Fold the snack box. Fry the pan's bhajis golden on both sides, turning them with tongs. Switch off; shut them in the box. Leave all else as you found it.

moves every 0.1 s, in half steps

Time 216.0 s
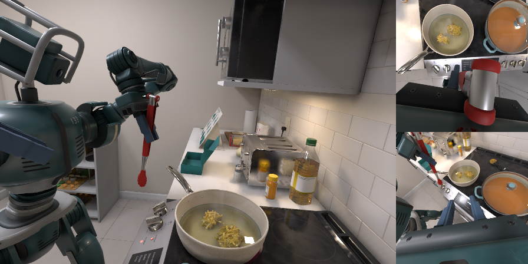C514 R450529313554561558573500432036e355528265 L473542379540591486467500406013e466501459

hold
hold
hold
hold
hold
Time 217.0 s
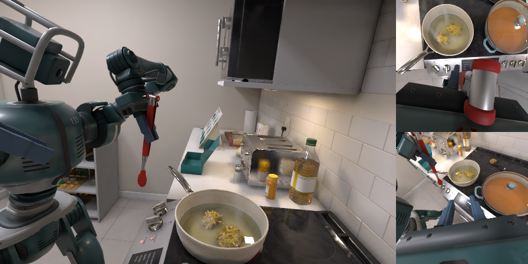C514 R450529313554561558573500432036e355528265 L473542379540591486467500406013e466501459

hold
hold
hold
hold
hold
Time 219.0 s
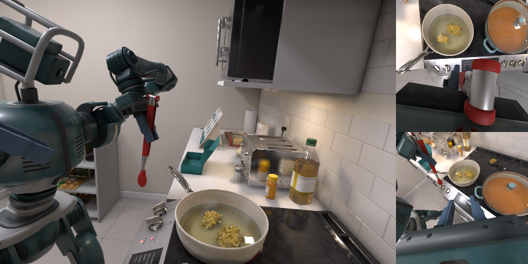C514 R450529313554561558573500432036e355528265 L473542379540591486467500406013e466501459

hold
hold
hold
hold
hold
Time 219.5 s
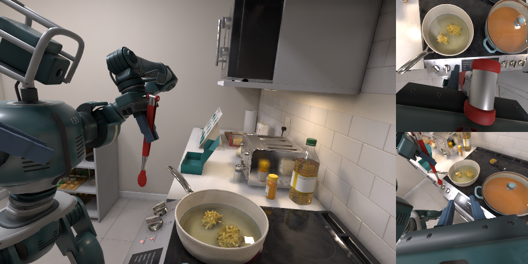C514 R450529313554561558573500432036e355528265 L473542379540591486467500406013e466501459

hold
hold
hold
hold
hold
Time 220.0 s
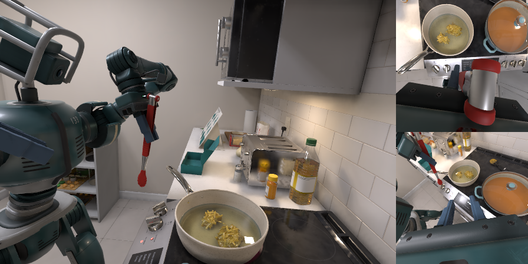C514 R450529313554561558573500432036e355528265 L473542379540591486467500406013e466501459

hold
hold
hold
hold
hold
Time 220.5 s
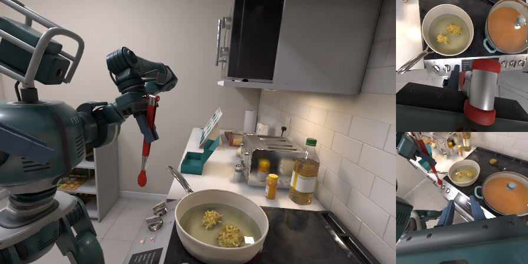C514 R450529313554561558573500432036e355528265 L473542379540591486467500406013e466501459

hold
hold
hold
hold
hold
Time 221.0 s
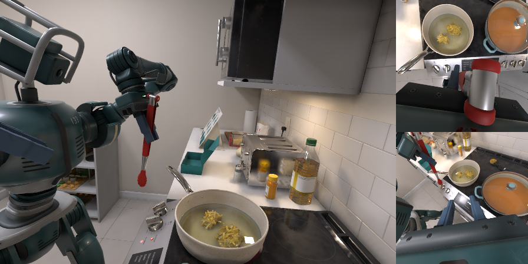C514 R450529313554561558573500432036e355528265 L473542379540591486467500406013e466501459

hold
hold
hold
hold
hold
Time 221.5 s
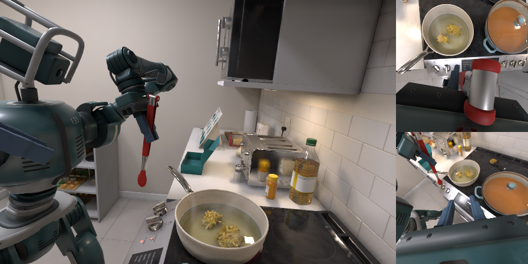C514 R450529313554561558573500432036e355528265 L473542379540591486467500406013e466501459

hold
hold
hold
hold
hold
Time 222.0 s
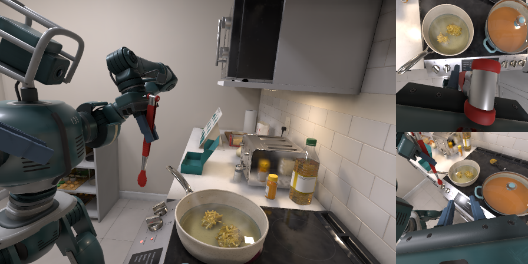C514 R450529313554561558573500432036e355528265 L473542379540591486467500406013e466501459

hold
hold
hold
hold
hold
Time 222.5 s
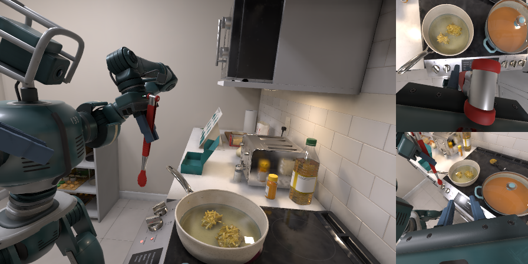C514 R450529313554561558573500432036e355528265 L473542379540591486467500406013e466501459

hold
hold
hold
hold
hold
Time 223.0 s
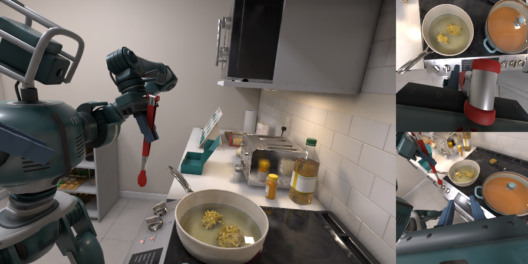C514 R450529313554561558573500432036e355528265 L473542379540591486467500406013e466501459

hold
hold
hold
hold
hold
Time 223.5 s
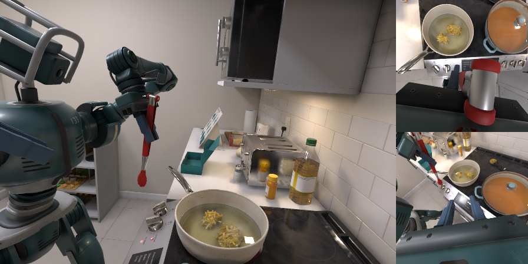C514 R450529313554561558573500432036e355528265 L473542379540591486467500406013e466501459

hold
hold
hold
hold
hold
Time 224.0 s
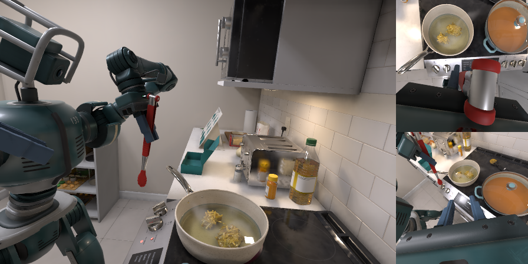C514 R450529313554561558573500432036e355528265 L473542379540591486467500406013e466501459

hold
hold
hold
hold
hold
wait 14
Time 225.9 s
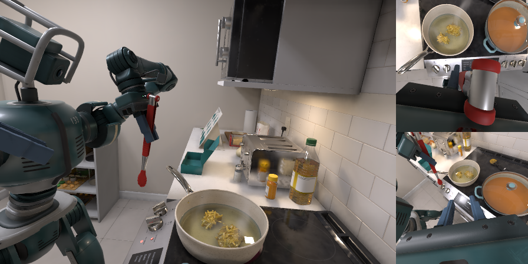C514 R450529313554561558573500432036e355528265 L473542379540591486467500406013e466501459

hold
hold
hold
hold
hold
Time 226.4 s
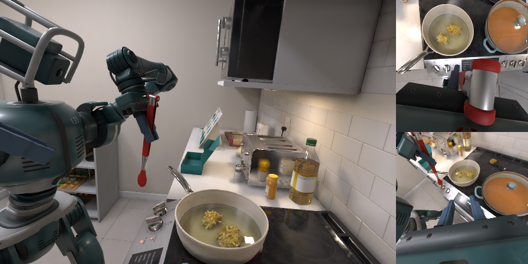C514 R450529313554561558573500432036e355528265 L473542379540591486467500406013e466501459

hold
hold
hold
hold
hold
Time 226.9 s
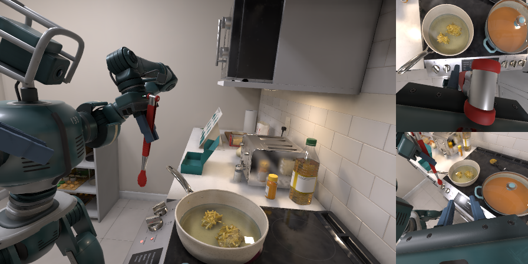C514 R450529313554561558573500432036e355528265 L473542379540591486467500406013e466501459

hold
hold
hold
hold
hold
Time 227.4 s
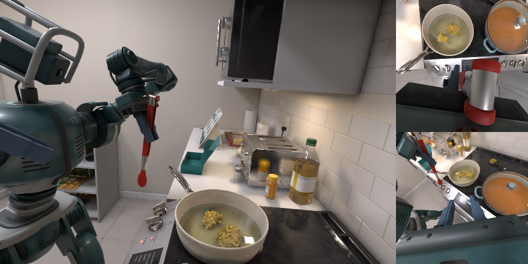C514 R450529313554561558573500432036e355528265 L473542379540591486467500406013e466501459

hold
hold
hold
hold
hold
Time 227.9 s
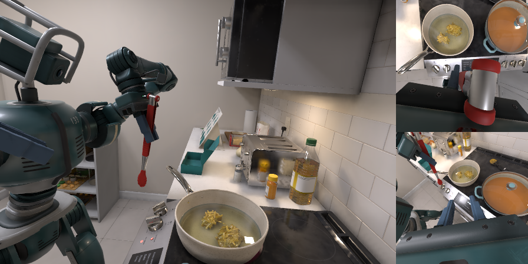C514 R450529313554561558573500432036e355528265 L473542379540591486467500406013e466501459

hold
hold
hold
hold
hold
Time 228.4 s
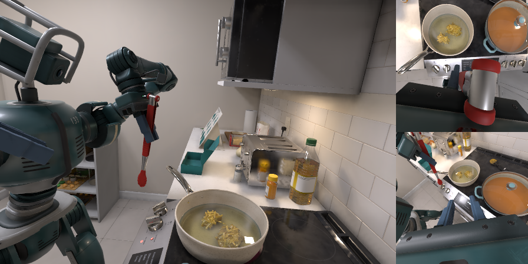C514 R450529313554561558573500432036e355528265 L473542379540591486467500406013e466501459

hold
hold
hold
hold
hold
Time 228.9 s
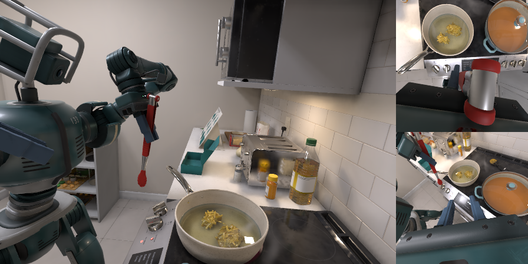C514 R450529313554561558573500432036e355528265 L473542379540591486467500406013e466501459

hold
hold
hold
hold
hold
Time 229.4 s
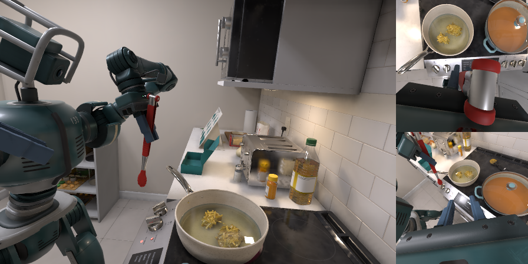C514 R450529313554561558573500432036e355528265 L473542379540591486467500406013e466501459

hold
hold
hold
hold
hold
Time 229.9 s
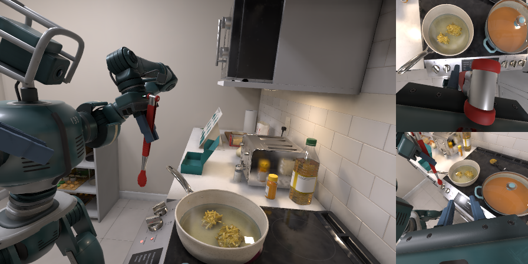C514 R450529313554561558573500432036e355528265 L473542379540591486467500406013e466501459

hold
hold
hold
hold
hold
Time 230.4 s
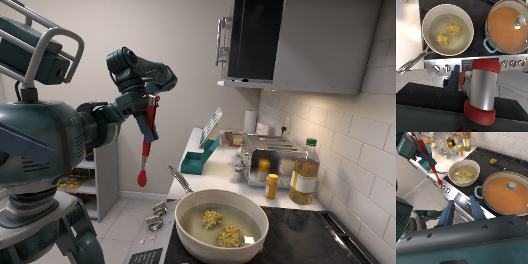C514 R450529313554561558573500432036e355528265 L473542379540591486467500406013e466501459

hold
hold
hold
hold
hold
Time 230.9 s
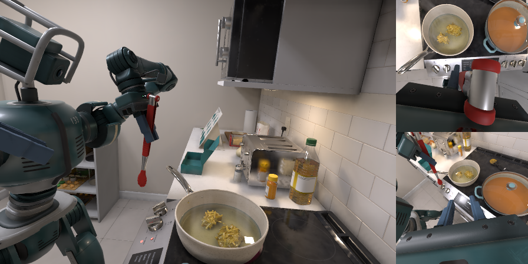C514 R450529313554561558573500432036e355528265 L473542379540591486467500406013e466501459

hold
hold
hold
hold
hold
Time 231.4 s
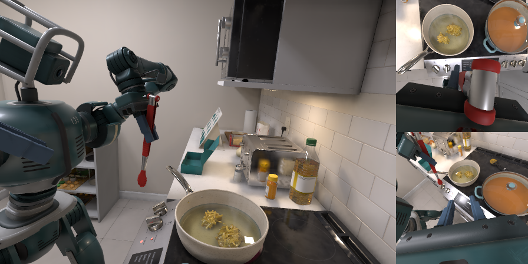C514 R450529313554561558573500432036e355528265 L473542379540591486467500406013e466501459

hold
hold
hold
hold
hold
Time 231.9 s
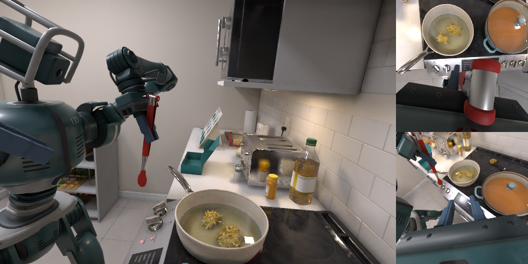C514 R450529313554561558573500432036e355528265 L473542379540591486467500406013e466501459

hold
hold
hold
hold
hold
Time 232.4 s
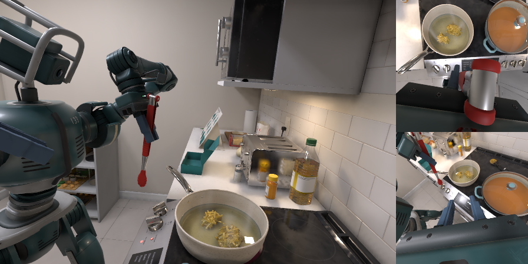C514 R450529313554561558573500432036e355528265 L473542379540591486467500406013e466501459

hold
hold
hold
hold
hold
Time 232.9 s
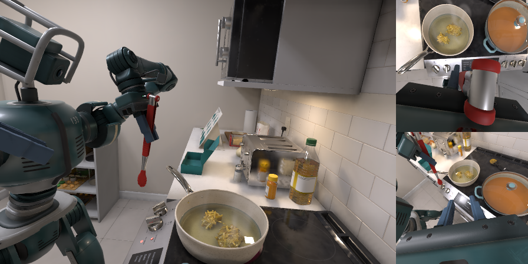C514 R450529313554561558573500432036e355528265 L473542379540591486467500406013e466501459

hold
hold
hold
hold
hold
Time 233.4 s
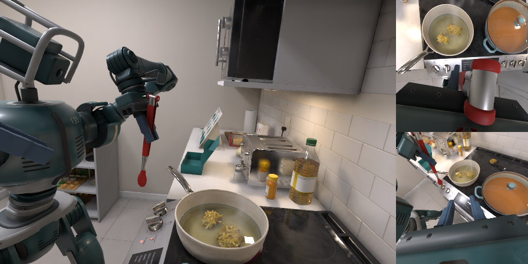C514 R450529313554561558573500432036e355528265 L473542379540591486467500406013e466501459

hold
hold
hold
hold
hold
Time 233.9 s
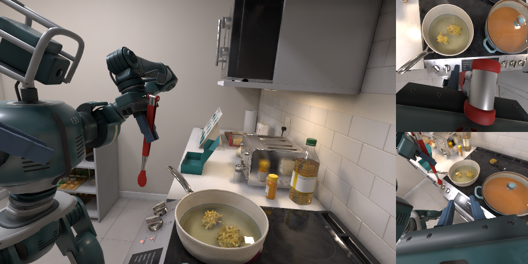C514 R450529313554561558573500432036e355528265 L473542379540591486467500406013e466501459

hold
hold
hold
hold
hold
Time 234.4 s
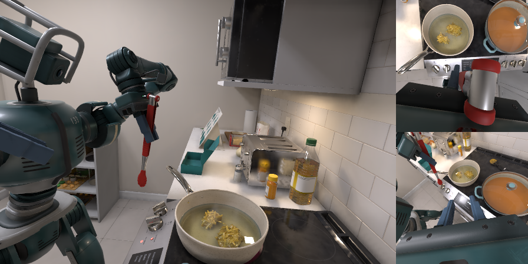C514 R450529313554561558573500432036e355528265 L473542379540591486467500406013e466501459

hold
hold
hold
hold
hold
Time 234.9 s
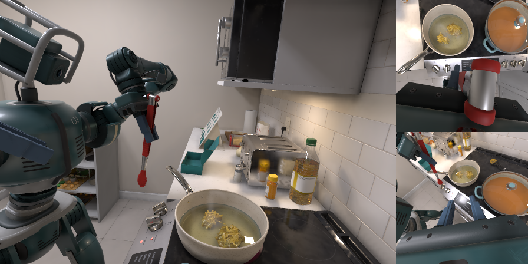C514 R450529313554561558573500432036e355528265 L473542379540591486467500406013e466501459

hold
hold
hold
hold
hold
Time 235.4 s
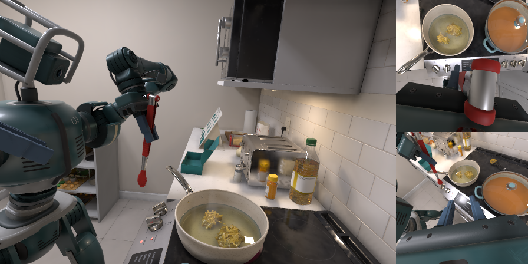C514 R450529313554561558573500432036e355528265 L473542379540591486467500406013e466501459

hold
hold
hold
hold
hold
